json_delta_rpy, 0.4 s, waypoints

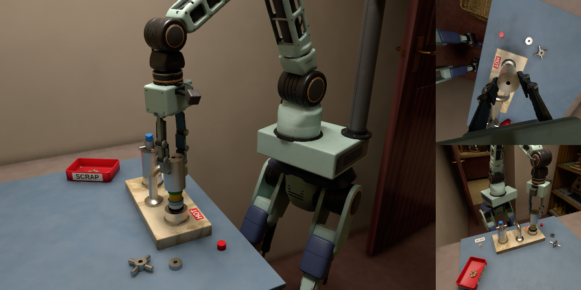R 490 -38 207, -1 0 -100, 97 23 -1, 49. Base. Camera 992 601 581, -66 -65 -39, -70 71 0

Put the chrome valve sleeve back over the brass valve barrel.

{"arm": {"position": {"x": -0.9, "y": 0.1, "z": -34.4}, "rotation": {"roll": 0.0, "pitch": -0.2, "yaw": 0.0}, "grip": 0.29}}
